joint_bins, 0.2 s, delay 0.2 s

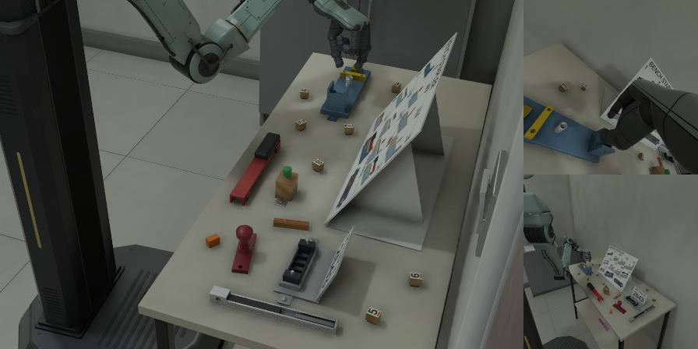R joints -54 23 101 -49 -106 46, 515 341 120, 10 -21 -97, 95 -27 16, 15, tips 19 32 149, 21 80 150, 8 52 89, -13 49 80. Torso joints 619. Base. Camera 702 -1189 911, -20 78 -60, 96 27 2

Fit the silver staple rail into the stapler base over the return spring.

146 114 151 130 123 131 33 128 128 128 128 128 128 128 128 128 128 128 128 128 128 128 128
